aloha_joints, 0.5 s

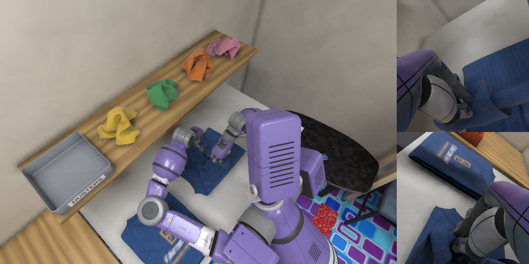R joints 93 48 -37 134 99 -87 -6, 362 -83 927, -1 0 -100, 9 100 0, 1, tips 14 34 125, 21 49 125, 4 51 127, -13 47 122. L joints 125 22 -78 97 91 -65 1, 508 -84 925, 0 0 -100, -29 96 0, 1, tips 14 -37 125, 21 -54 126, 4 -52 126, -13 -48 122. Torso joints 289. Base. Camera 156 316 1826, 36 -42 -83, -76 -66 0
[2.185, 0.388, -1.369, 1.685, 1.585, -1.128, 0.024, 0.01, 0.014, -0.037, 0.125, 0.021, -0.054, 0.126, 0.004, -0.052, 0.126, -0.013, -0.048, 0.122, 1.621, 0.846, -0.645, 2.347, 1.720, -1.520, -0.104, 0.01, 0.014, 0.034, 0.125, 0.021, 0.049, 0.125, 0.004, 0.051, 0.127, -0.013, 0.047, 0.122, 0.289, 0.000, 0.000, 0.000]

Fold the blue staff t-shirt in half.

[2.088, 0.480, -1.388, 1.737, 1.545, -1.077, -0.053, 0.00, 0.021, -0.082, 0.099, 0.018, -0.025, 0.111, 0.005, -0.038, 0.118, -0.013, -0.048, 0.122, 1.535, 0.781, -0.751, 2.354, 1.541, -1.462, -0.109, 0.01, 0.021, 0.081, 0.099, 0.018, 0.022, 0.110, 0.005, 0.035, 0.118, -0.013, 0.047, 0.121, 0.289, 0.000, 0.000, 0.000]
